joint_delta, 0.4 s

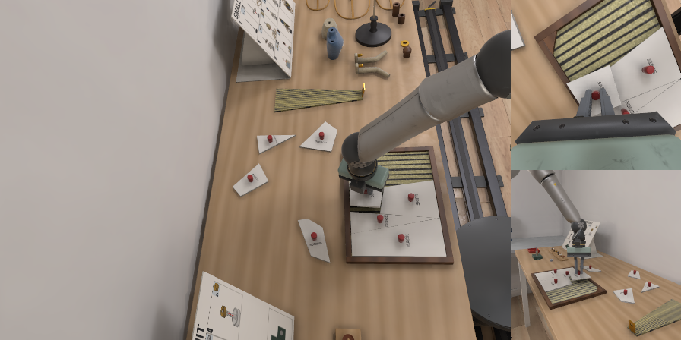R joints -34 47 -31 111 20 36 107, 494 35 56, -9 -19 -98, -91 42 0, 14. Torso joints 530. Base. Camera 552 694 1062, 19 -58 -80, -98 -8 -17

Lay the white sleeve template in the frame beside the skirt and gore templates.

R507515508498509488499486 B500500500
